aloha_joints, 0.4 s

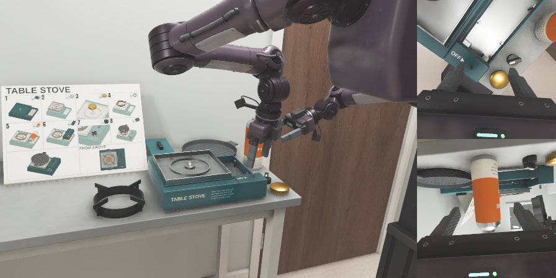R joints 36 23 -37 54 -72 17 -1, 523 -27 119, 0 93 -38, -100 0 0, 96. L joints 59 41 -88 118 -84 -38 20, 355 131 111, 16 4 -99, 57 -82 6, 80. Torso joints 821. Base. Camera -448 586 476, 89 -33 -33, -34 -94 4
[1.038, 0.710, -1.541, 2.054, -1.460, -0.672, 0.345, 0.73, 0.626, 0.395, -0.642, 0.946, -1.262, 0.304, -0.021, 0.87, 0.821, 0.000, 0.000, 0.000]

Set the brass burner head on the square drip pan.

[1.167, 0.455, -1.736, 1.882, -1.347, -0.464, 0.608, 0.73, 0.623, 0.396, -0.640, 0.951, -1.262, 0.302, -0.019, 0.87, 0.821, 0.000, 0.000, 0.000]
